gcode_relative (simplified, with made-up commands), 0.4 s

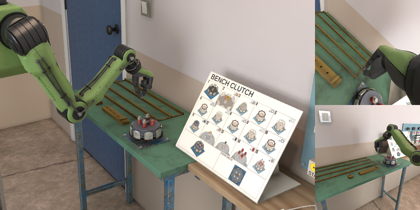R 561 -112 143, 0 1 -100, 99 14 0, 1, tips 15 36 124, 16 58 125, 7 46 63, -10 43 56. Base. Camera -478 -1519 844, 57 72 -40, 78 -62 1

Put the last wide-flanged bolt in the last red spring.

G91 G1 X0.0 Y0.0 Z0.0 A0.0 B0.0 C0.0 S0.0
M100 (base) 0.0 0.0 -10.7
